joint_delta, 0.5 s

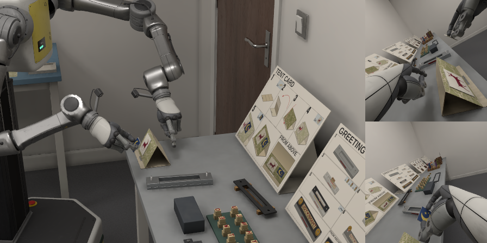R joints -13 27 -9 129 -19 -63 117, 526 -402 112, 79 27 -55, 32 -95 -1, 18, tips 16 28 122, 17 76 124, 7 49 68, -11 46 60. L joints 83 12 -96 64 -110 19 -149, 613 -230 43, 7 -19 -98, -55 81 -20, 0, tips 27 -85 102, 31 -118 131, 5 -44 71, -11 -41 63. Torso joints 721. Base. Camera 832 -2085 969, -8 91 -42, 100 9 -1

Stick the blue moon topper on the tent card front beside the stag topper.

R451363470441329674575485t501511497i502488496m500500500r500500500 L484481492470506485484500t500500500i501501500m500500499r500500500 B500500500
